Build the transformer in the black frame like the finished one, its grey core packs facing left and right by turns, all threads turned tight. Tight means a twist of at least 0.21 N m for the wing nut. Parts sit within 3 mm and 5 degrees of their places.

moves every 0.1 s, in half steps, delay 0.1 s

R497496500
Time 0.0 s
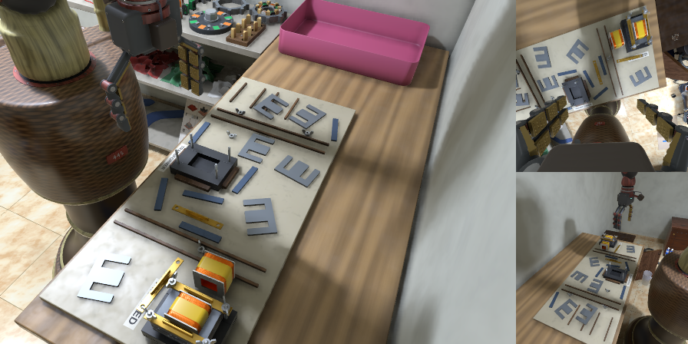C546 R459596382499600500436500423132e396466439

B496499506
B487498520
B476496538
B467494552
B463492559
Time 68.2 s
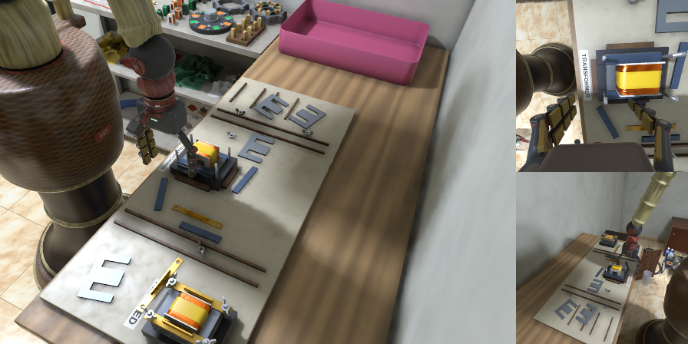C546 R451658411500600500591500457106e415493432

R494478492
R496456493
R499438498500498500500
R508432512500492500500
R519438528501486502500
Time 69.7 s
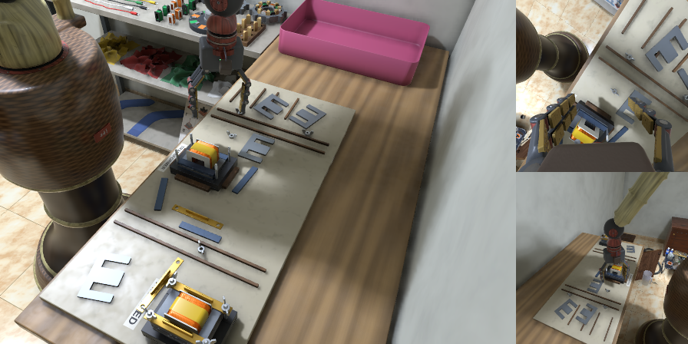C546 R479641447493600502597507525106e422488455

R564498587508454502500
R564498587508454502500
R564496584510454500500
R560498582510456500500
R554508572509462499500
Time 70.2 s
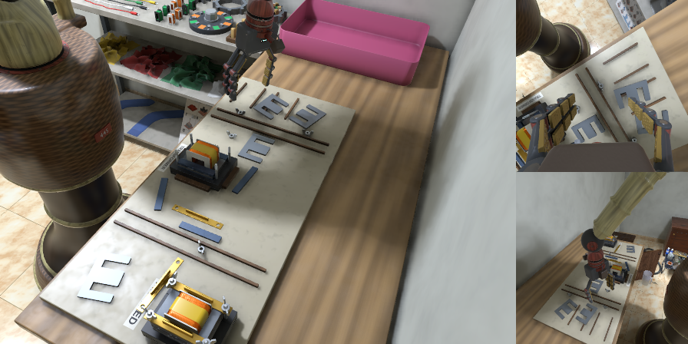C546 R497641470488599504577506564106e433495466

R542522559506470498500
R526540535504482499500
R513552515504492499500
R502546503503496498500
R497528499
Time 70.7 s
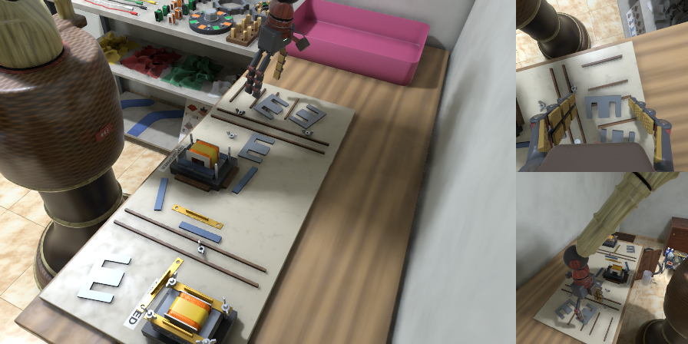C546 R507650484486599506559504580106e443506472

R496510498
hold
hold
hold
hold
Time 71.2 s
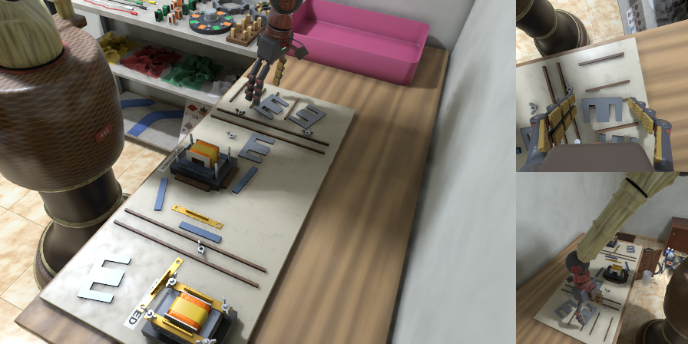C546 R507654484487599506559503581106e445508472

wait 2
R497504499
R497512499
R497522499
R497524499
R494520499
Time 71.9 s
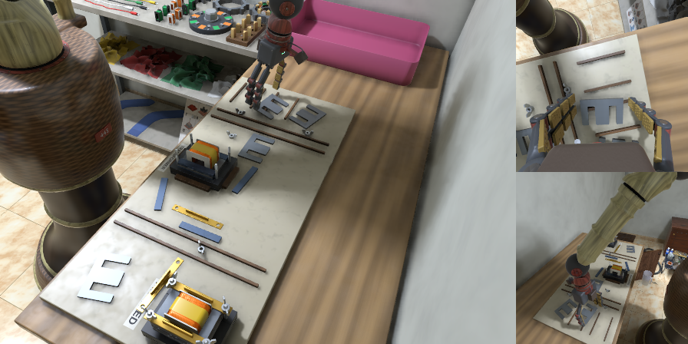C546 R507658484487599506559503581106e446510472

R496510498
R497502499
Re520504501
R497496499500500500478
hold
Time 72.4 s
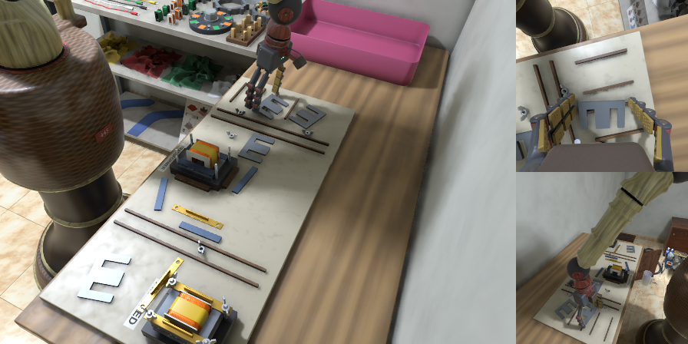C546 R507660484487599506559503581106e448512473

hold
hold
hold
hold
hold
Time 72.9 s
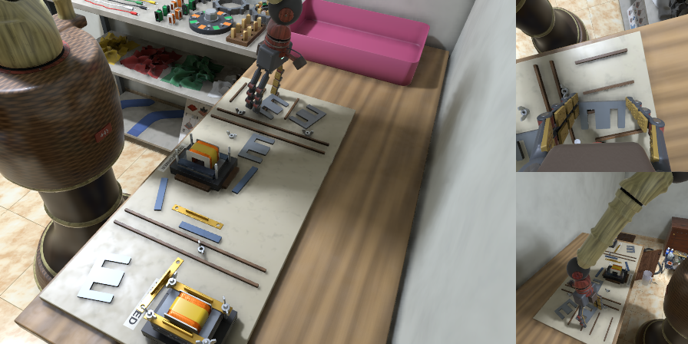C546 R507660484487599506559503581096e448512473

hold
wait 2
R497482499
R495468496500504500500
R487460480497518499500
R474466462494534499500
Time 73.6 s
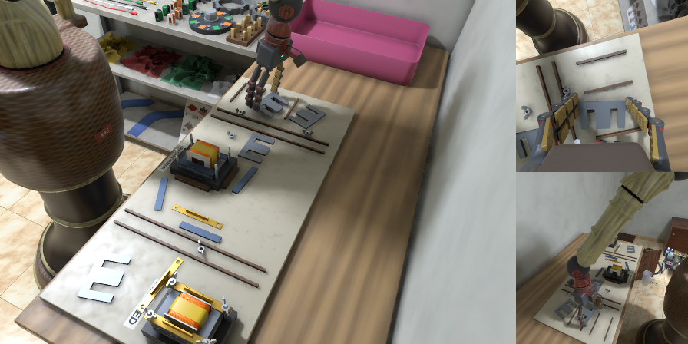C546 R507658484487599506560503580095e446510472

R462478436493554497500
R451490417491570497500
R444496407488580496500
R442496407488584496500
R442496407489584495500
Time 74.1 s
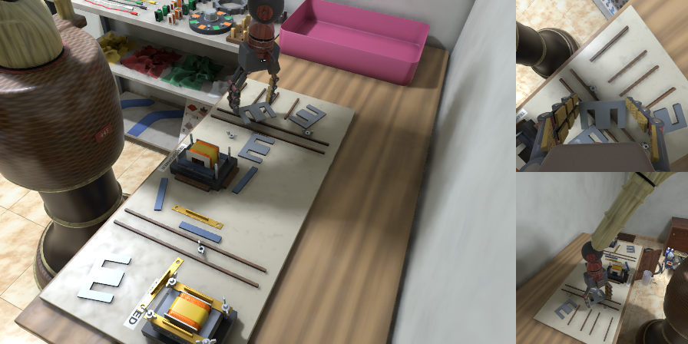C546 R497654466492600505592505538095e438501463

R443496408491582497500
R450496418492574496500
R459496431495560496500
R470496452496542498500
R484496472496526498500
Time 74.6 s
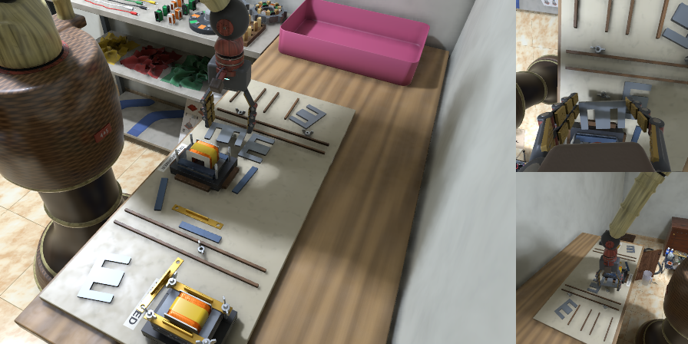C546 R483654444499600502595501469095e429495452

R491498490
R495496496
R499494498500500500500
hold
hold
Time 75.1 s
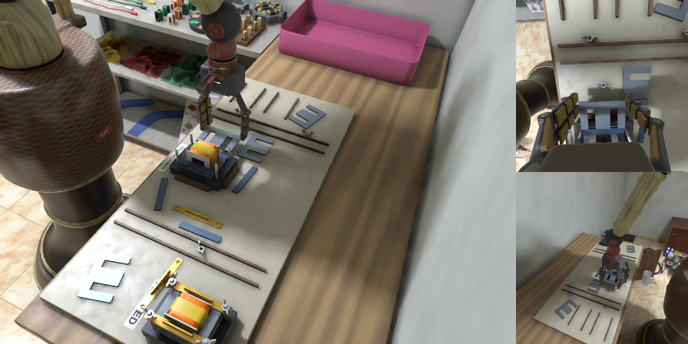C546 R481654440500600500591500458095e428494450

hold
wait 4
R492496491
R489498483
R487498480
R488496479
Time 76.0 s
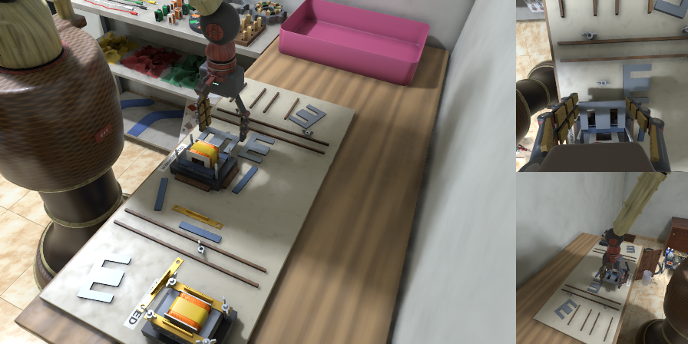C546 R480654439500600500591500458095e428494449

R488496479498500501500
R488496479
R487496477
R487498473
R486498476
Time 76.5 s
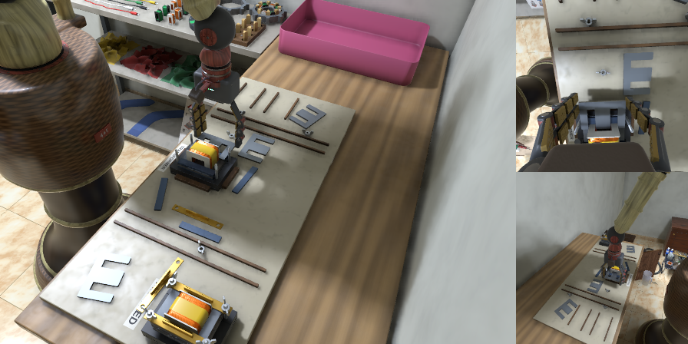C546 R477654433500600500591500458095e427494446

R489498481
R493496490
hold
R497496499
hold
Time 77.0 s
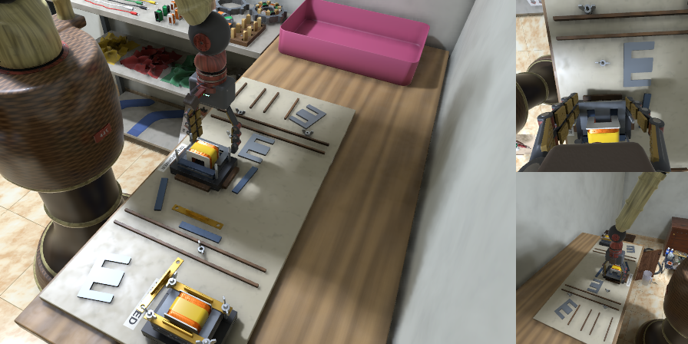C546 R476654429500600500591500458095e426494444

R497498499500500500510
hold
R497496499
hold
hold
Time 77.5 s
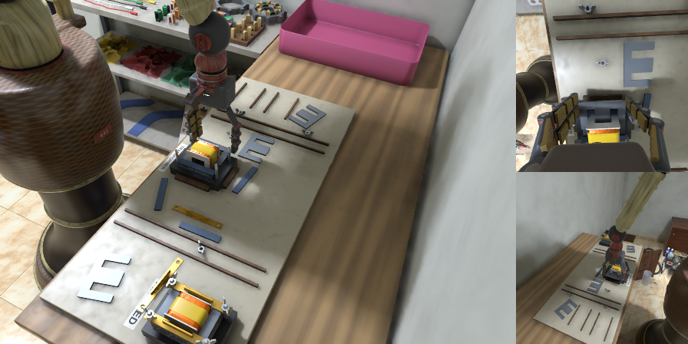C546 R476655429499600500591500458096e426494444

hold
hold
hold
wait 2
R498486501
R499470503
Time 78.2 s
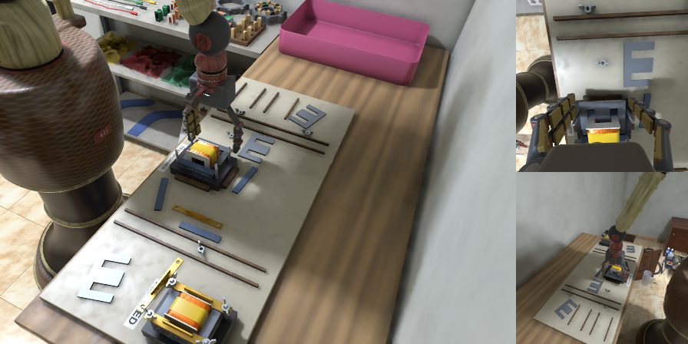C546 R475654429499600500591501458105e426494444

R499450503
R496438498500506500500
R498446482502526499500
R498464468502546499500
R496484455501566502500
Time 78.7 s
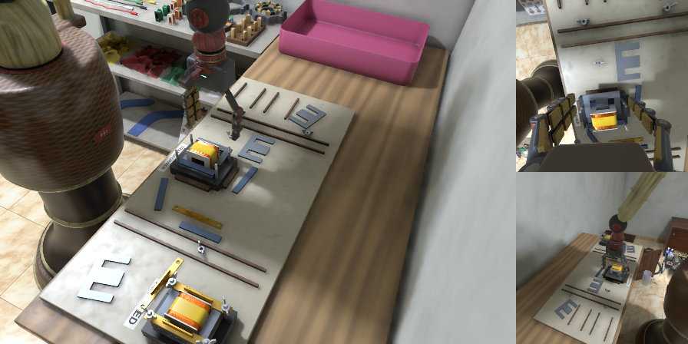C546 R476642427500600500584500446106e419487446

R495494446501580502500
R494498441500588500500
R494496441500590500500
R492496442498590501500
R494496441498590501500
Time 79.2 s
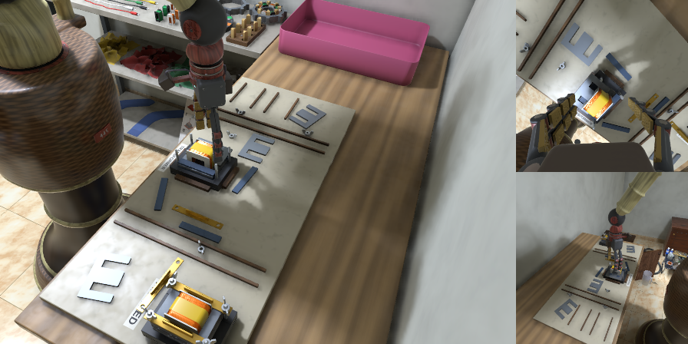C546 R475641413500600501522501403106e418488439

R496498440497590499500
R493498440499590498500
R493496440500590500500
R494496441500590500500
R494498441498588501500
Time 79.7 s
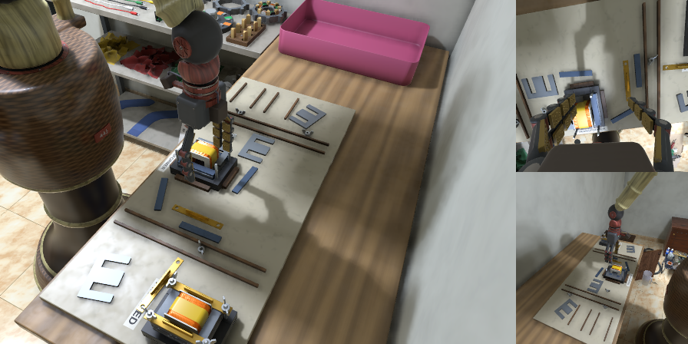C546 R474641397500600501441500419106e417490431

R494496441498588501500
R495496443500590500500
R495496443499590498500
R495496443497588499500
R493500447500584500500
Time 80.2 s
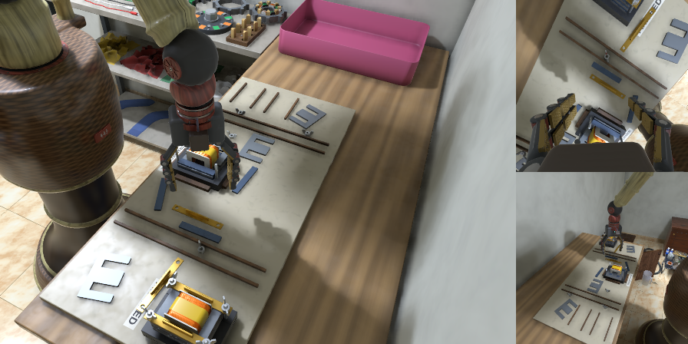C546 R473641381500600500401500490106e417493423

R494516456500572500500
R495536465498556501500
R498554479497532499500
R498560494499512498500
R497548502
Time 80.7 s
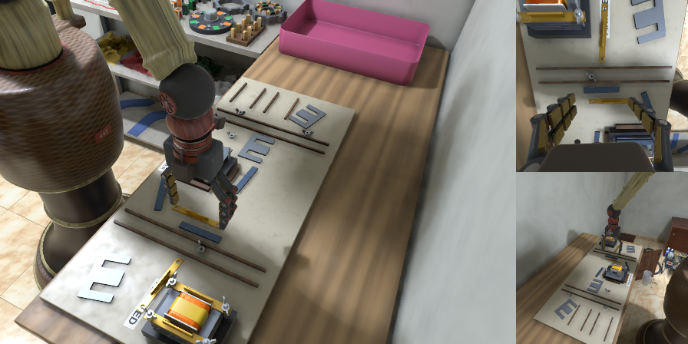C546 R473650371499600501408499540106e420500415

R497528502
R498510501
hold
R499496503
hold
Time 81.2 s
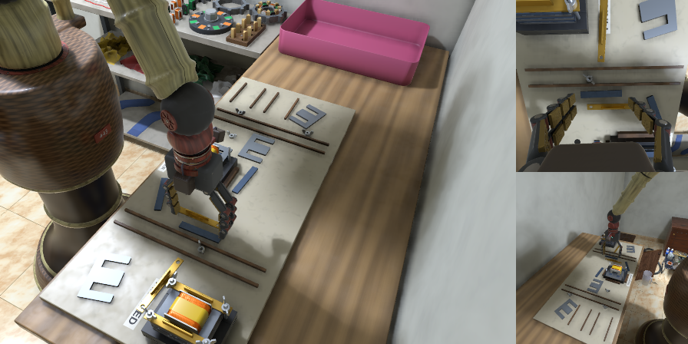C546 R472656371500600500408500540106e422504412

hold
hold
hold
R499496503
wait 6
R498504501
R499514503
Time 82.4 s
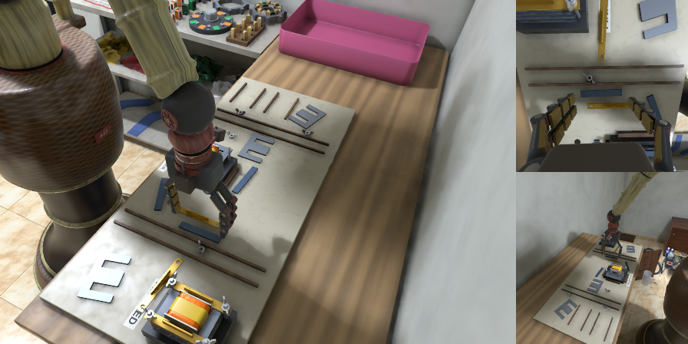C546 R473656371500600500408500540106e422504413

R499522503
R501524502
R498520501
R498512501
hold
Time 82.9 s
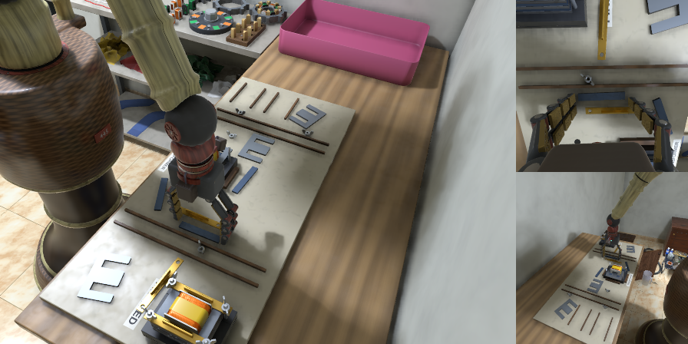C546 R473663371500600501408500540106e425508411

hold
R498496501500500500478
hold
hold
hold
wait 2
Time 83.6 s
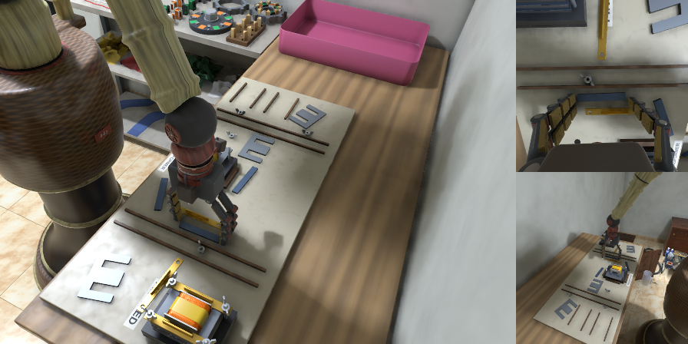C546 R473663371500600501408500540104e425509411

hold
hold
hold
hold
R497482502
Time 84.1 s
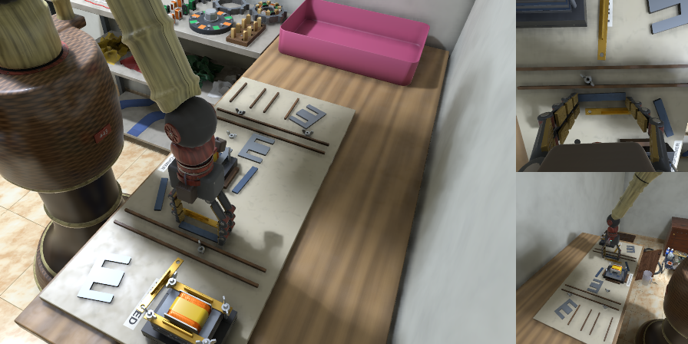C546 R473663371500600501408500540095e425509411

R498464501
R498434501
R499416506
R500412514
R501426531
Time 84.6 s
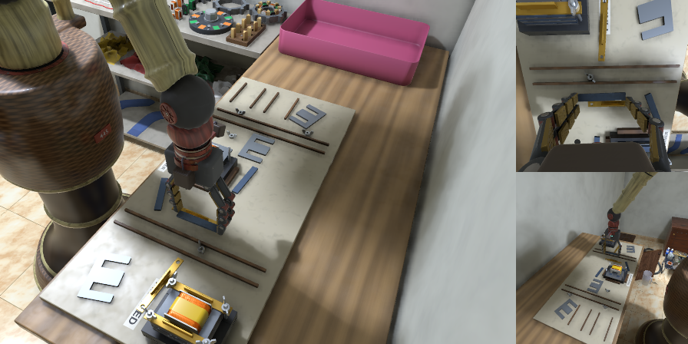C546 R473651372500600500408500540095e420501414

R504452553
R504476577
R506492598500502500500
R507494606
R506496612
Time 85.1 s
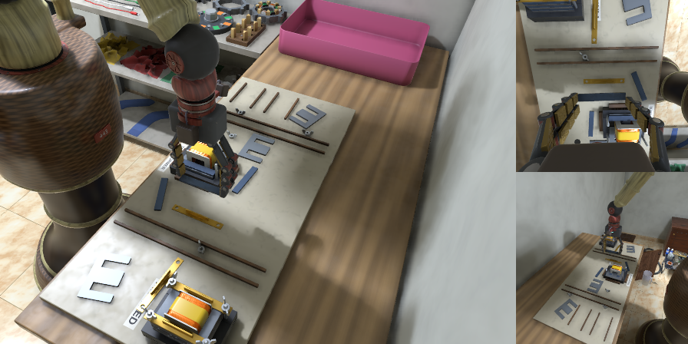C546 R474640388500600500409500541095e417491426

R506496612
R506498612503502501500
R505498608
R505500596
R503502580
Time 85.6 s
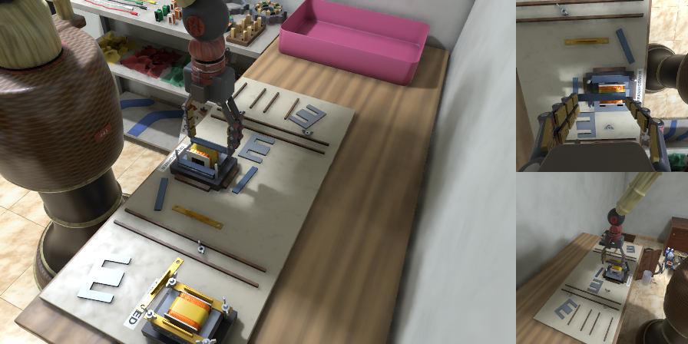C546 R476640418499600499409500542095e417487441

R502520557
R501538533
R498550511502502499500
R496548498
R493532490
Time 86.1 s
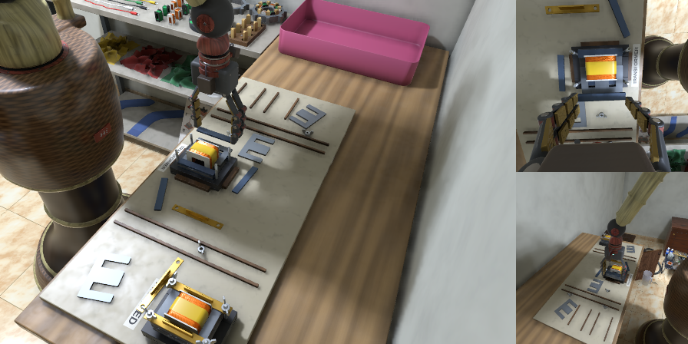C546 R477648431499600500409499542095e422491446

R492516488
hold
R495498496
hold
hold
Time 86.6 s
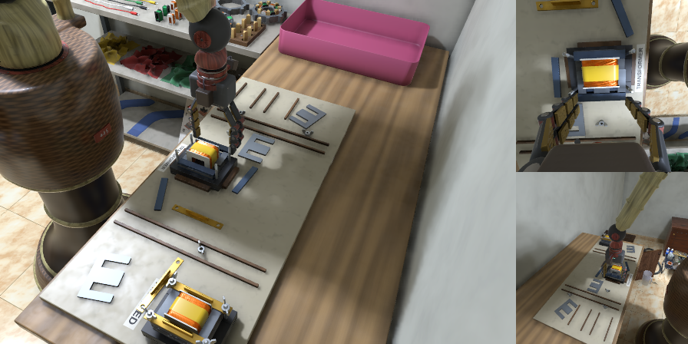C546 R476653429500600500409500542095e425494445

hold
hold
hold
R496498498
hold
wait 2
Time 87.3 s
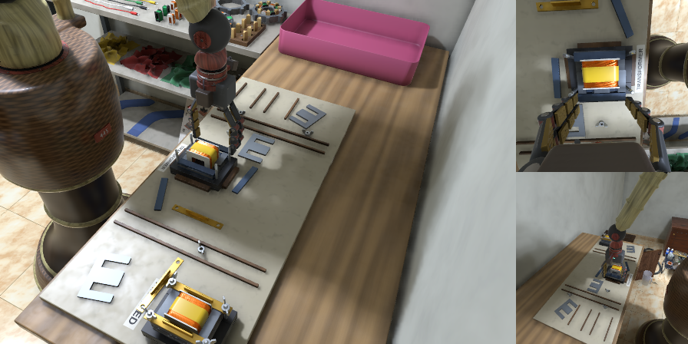C546 R476653429499600500409500542095e425494444

hold
hold
hold
R497498499500500500511
hold
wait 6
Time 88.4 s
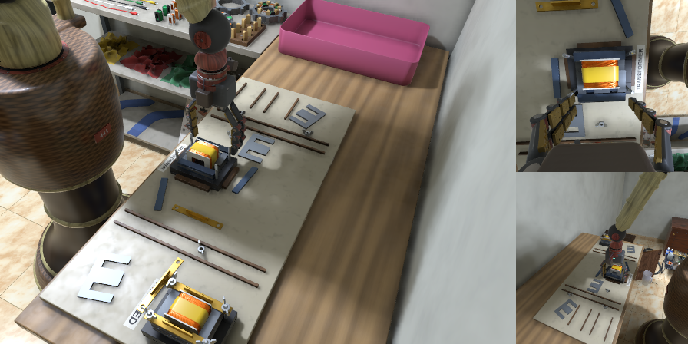C546 R476653429499600500409499542106e425494444

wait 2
R503504508
R507510514
R515510512
R524506503
R540502488
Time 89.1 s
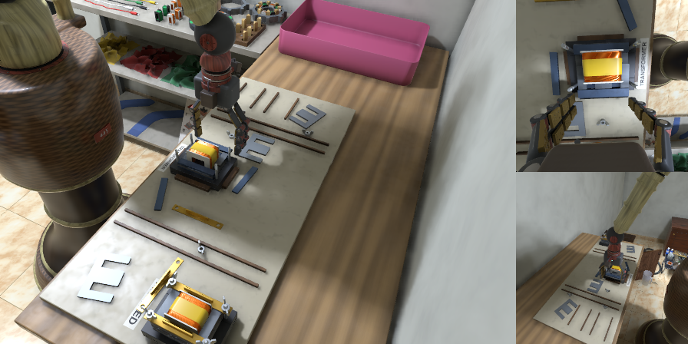C546 R479656431499600500409499542106e427496445

R551498475
R548496470
R533496473
R509496474
R491496472
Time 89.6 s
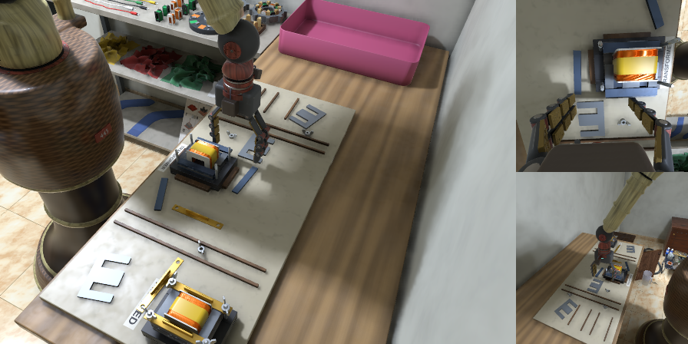C546 R490656425499600500409499542106e433500443

R489494476
R492496484
R494498492
Re514496493
hold
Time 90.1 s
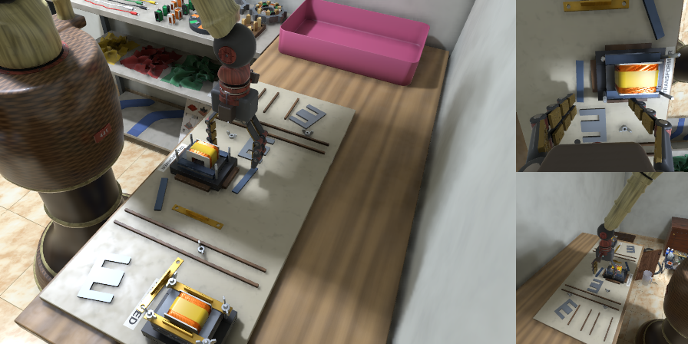C546 R488656421500600500409499542106e432500440

hold
hold
R499488503
R502476506
R501456504
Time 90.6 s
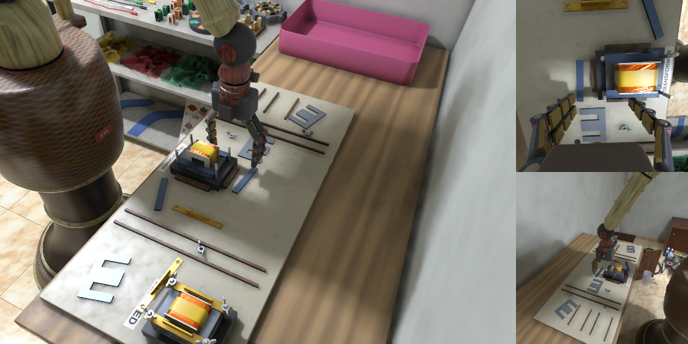C546 R488655422500600500409500542106e432499440

R494442499500502500500
R485438486500508500500
R473446470500514500500
R458466449500522500500
R444486434500530500500
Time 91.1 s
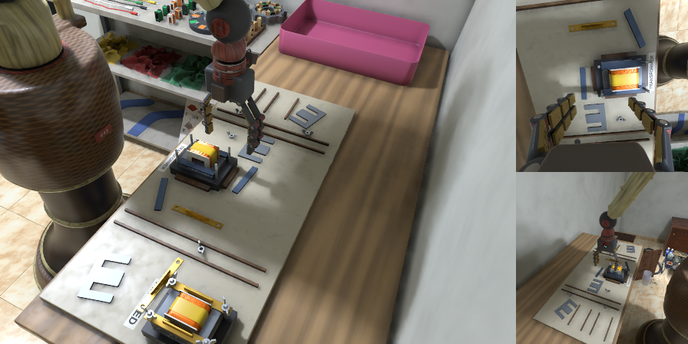C546 R485642418500600500413500549106e424491441

R433498422500536500500
R428498418500538500500
R424498416500540500500
R424498416498540501500
R426498415499540503500
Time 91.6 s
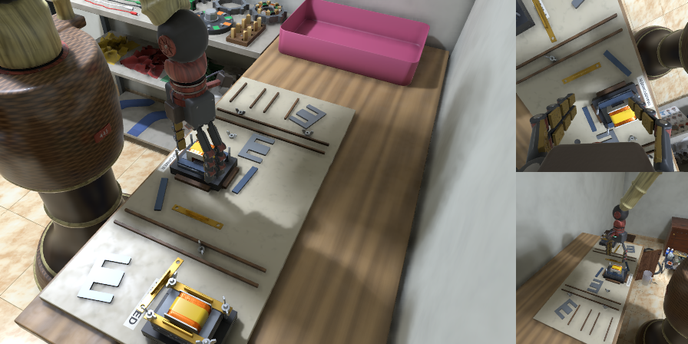C546 R467641397501600501435500576106e414488431

R426498415499540503500
R426498415498540501500
R426498415498540501500
R427496417498540501500
R427498417498540501500
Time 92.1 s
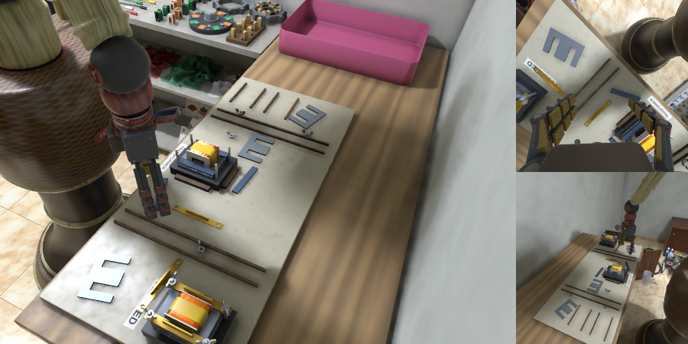C546 R447641374500600501468499595106e405488420

R427498417497540502500
R427498417497540502500
R432496421498538501500
R436500427498534501500
R446520442498528501500
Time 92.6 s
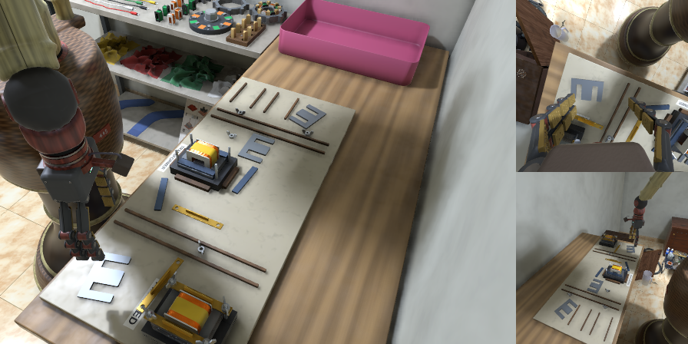C546 R429641352501600501504499600106e395490408

R461540456498520501500
R479554476497512502500
R492558491
R498546501
R499528503
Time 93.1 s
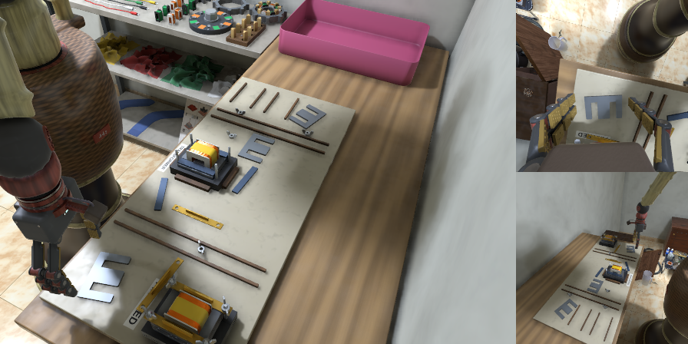C546 R421654343500600501517499598106e394498398

R499510503
R498502504500500500500
R499496503
hold
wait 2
R501496504
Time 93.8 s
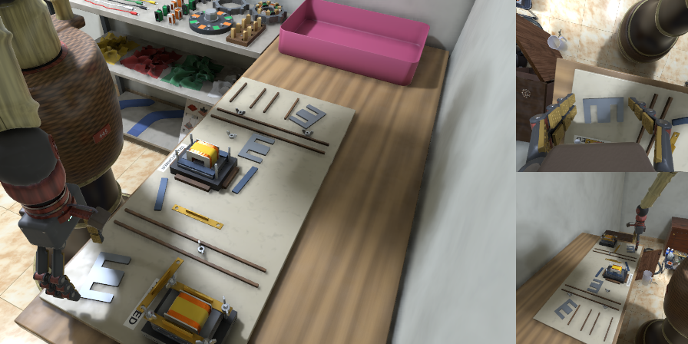C546 R422657343500600500517500599106e395501396

R500496507
hold
hold
hold
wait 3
R501504502
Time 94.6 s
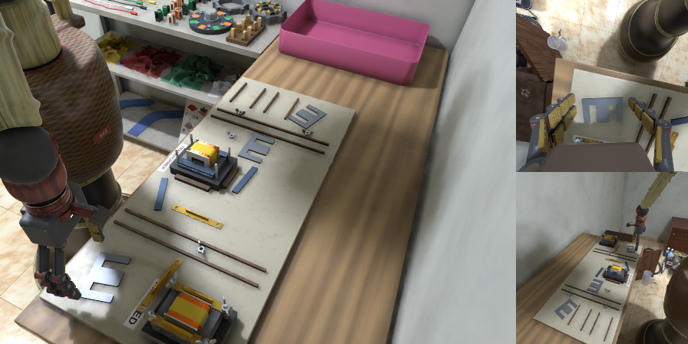C546 R422657344500600500517500599106e395500396

R501512502
R501520502
R501522502
R499518503
R499510503
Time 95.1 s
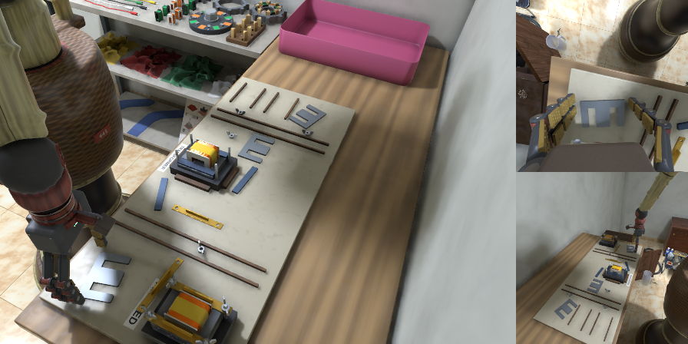C546 R422662344500600500517500599106e396503394

R501502502
hold
hold
R498496501500500500478
hold
hold
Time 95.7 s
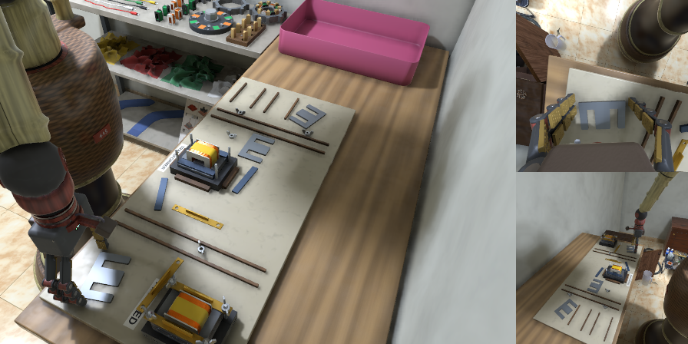C546 R422663344500600500517500599106e397505393

hold
hold
hold
hold
hold
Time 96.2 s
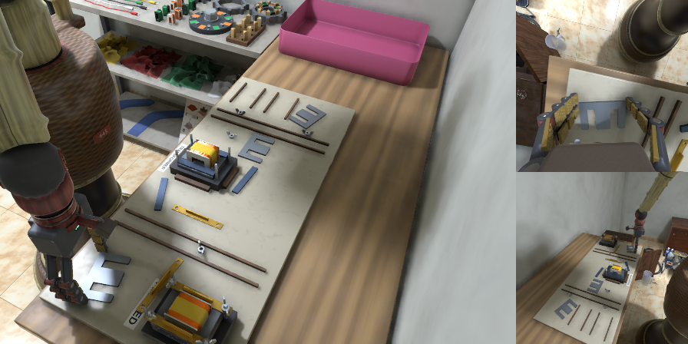C546 R422663344500600500517500599096e397505393

hold
hold
R499482503
R501464504499498498500
R505448511499494498500
R513444523500486500500
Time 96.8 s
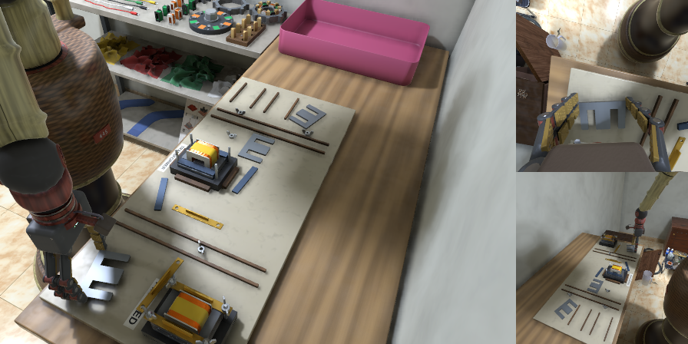C546 R422660344500600500517500599095e396502395

R529460543500468500500
R546482561500452500500
R559496581501440502500
R567496588502434499500
R567496592502430499500
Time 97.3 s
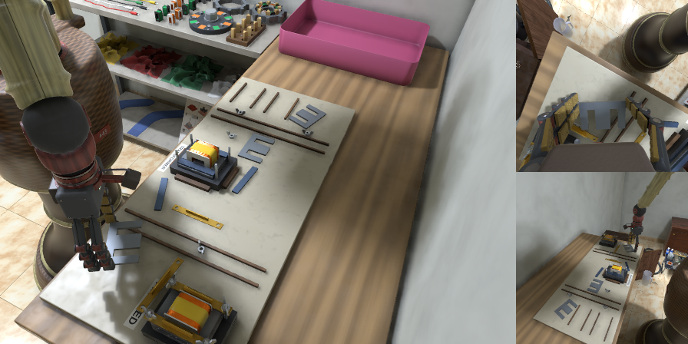C546 R432652356499600499482500598095e400496405

R567496592502430499500
R566496593502430499500
R566496591502432499500
R559496581502438499500
R549496568502448499500
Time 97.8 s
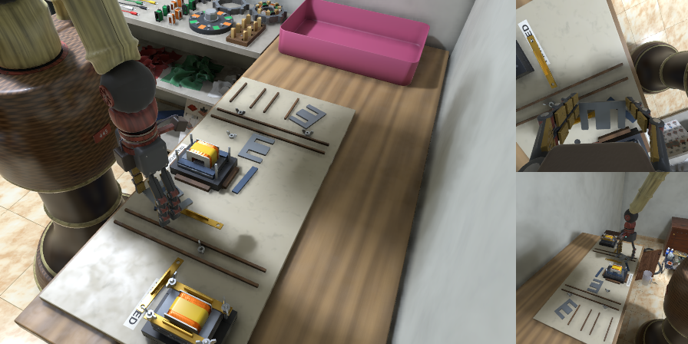C546 R450652381499600499426500568095e410494418

R532496548503464498500
R519496528503480498500
R508496512501492497500
hold
R497496499502500499500
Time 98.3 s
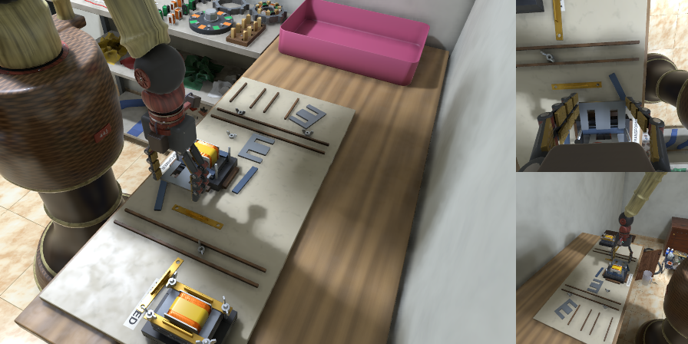C546 R458652392500600500410500543095e415493424

hold
hold
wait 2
R497496499
hold
hold
